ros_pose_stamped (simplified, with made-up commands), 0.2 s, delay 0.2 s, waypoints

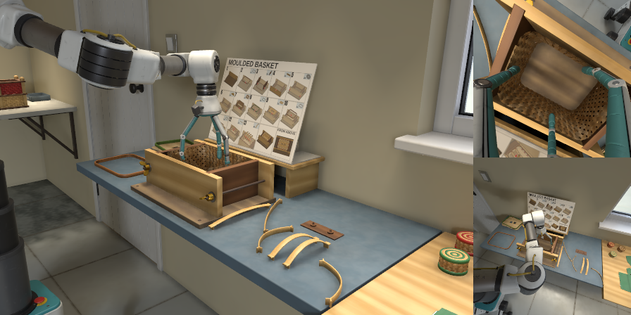R 483 -502 111, -1 -5 -100, 10 99 -5, 147, tips 0 -83 200, 69 39 201, -67 38 201. Base. Camera -347 -1384 483, 70 65 -28, 68 -73 0
pose: {position: {x: 0.4831, y: -0.5021, z: 0.1112}, orientation: {x: -0.051, y: -0.998, z: 0.025, w: 0.002}}
gripper: {position: 0.1466}
thumb: {thumb_x: 0.0000, thumb_y: -0.0830, thumb_z: 0.1996}
index: {index_x: 0.0685, index_y: 0.0387, index_z: 0.2009}
middle: {middle_x: -0.0673, middle_y: 0.0381, middle_z: 0.2010}
base: {forward: 0.0000, left: 0.0000, turn_left: 0.000}

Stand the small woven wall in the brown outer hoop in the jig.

pose: {position: {x: 0.4831, y: -0.5019, z: 0.1100}, orientation: {x: -0.051, y: -0.998, z: 0.025, w: 0.007}}
gripper: {position: 0.1748}
thumb: {thumb_x: 0.0000, thumb_y: -0.0824, thumb_z: 0.1988}
index: {index_x: 0.1155, index_y: 0.0486, index_z: 0.1819}
middle: {middle_x: -0.1158, middle_y: 0.0486, middle_z: 0.1820}
base: {forward: -0.0001, left: -0.0004, turn_left: 0.000}
